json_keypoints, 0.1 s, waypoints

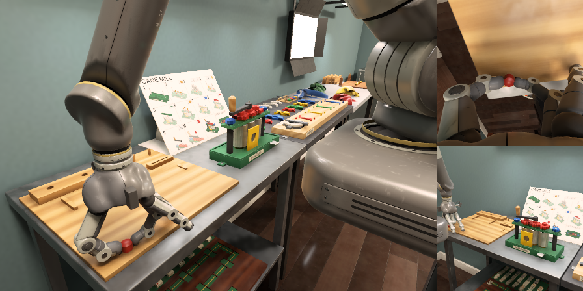R 412 316 20, 0 0 -100, -14 -99 0, 16, tips 0 -23 157, 30 118 163, 0 16 159, -30 118 163. Base. Camera 25 496 384, 61 -70 -37, -75 -66 0
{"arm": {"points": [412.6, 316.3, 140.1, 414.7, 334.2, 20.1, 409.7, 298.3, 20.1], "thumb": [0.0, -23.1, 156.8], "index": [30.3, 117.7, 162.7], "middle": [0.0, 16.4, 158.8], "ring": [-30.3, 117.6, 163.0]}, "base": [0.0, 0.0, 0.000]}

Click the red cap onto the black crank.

{"arm": {"points": [412.6, 316.3, 155.1, 413.7, 327.4, 35.1, 410.7, 305.1, 35.1], "thumb": [0.0, -14.5, 153.2], "index": [30.3, 109.7, 168.7], "middle": [0.0, 3.4, 152.9], "ring": [-30.3, 109.6, 169.0]}, "base": [0.1, 0.0, 0.000]}
